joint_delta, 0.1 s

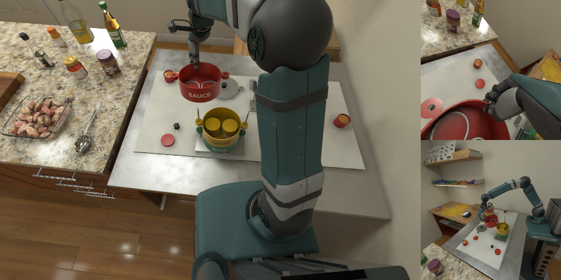R joints -17 25 89 51 13, 580 179 258, -38 3 -92, 92 9 -38, 0, tips 15 41 123, 24 51 124, 5 53 124. Torso joints 712. Base. Head -4 62. Camera 5 168 764, 46 -3 -88, -7 -100 0

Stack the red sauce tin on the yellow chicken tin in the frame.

R525398612465480500t507538476i494482490m499479487 B500500500
